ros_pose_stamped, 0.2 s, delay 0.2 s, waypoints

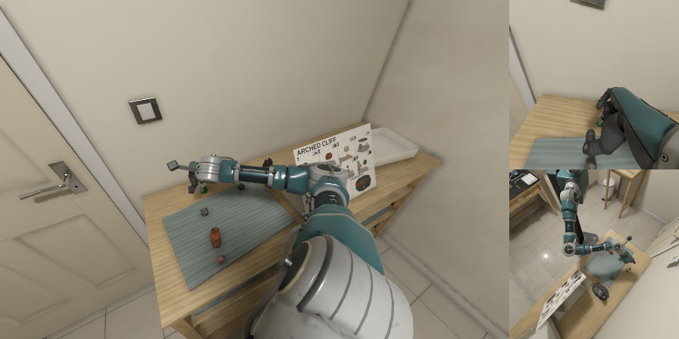R 588 -377 142, 37 24 -90, 71 -70 11, 28, tips 16 17 108, 16 77 109, 6 44 73, -10 40 65, -21 39 59. Base. Head -57 41. Camera 98 -76 671, 40 -63 -66, -84 -54 0
pose: {position: {x: 0.5877, y: -0.3771, z: 0.1418}, orientation: {x: -0.893, y: -0.389, z: -0.225, w: 0.036}}
gripper: {position: 0.0280}
thumb: {thumb_x: 0.0157, thumb_y: 0.0174, thumb_z: 0.1075}
index: {index_x: 0.0159, index_y: 0.0772, index_z: 0.1093}
middle: {middle_x: 0.0062, middle_y: 0.0436, middle_z: 0.0734}
ring: {ring_x: -0.0099, ring_y: 0.0403, ring_z: 0.0654}
little: {little_x: -0.0213, little_y: 0.0390, little_z: 0.0592}
base: {forward: 0.0000, left: 0.0000, turn_left: 0.000}
head: {pan: -1.000, tilt: 0.720}

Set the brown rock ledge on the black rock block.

pose: {position: {x: 0.5835, y: -0.3531, z: 0.1461}, orientation: {x: -0.857, y: -0.486, z: -0.162, w: 0.042}}
gripper: {position: 0.0210}
thumb: {thumb_x: 0.0158, thumb_y: 0.0234, thumb_z: 0.1065}
index: {index_x: 0.0169, index_y: 0.0702, index_z: 0.1063}
middle: {middle_x: 0.0062, middle_y: 0.0436, middle_z: 0.0704}
ring: {ring_x: -0.0099, ring_y: 0.0403, ring_z: 0.0624}
little: {little_x: -0.0203, little_y: 0.0390, little_z: 0.0562}
base: {forward: 0.0001, left: -0.0002, turn_left: 0.000}
head: {pan: -0.998, tilt: 0.720}
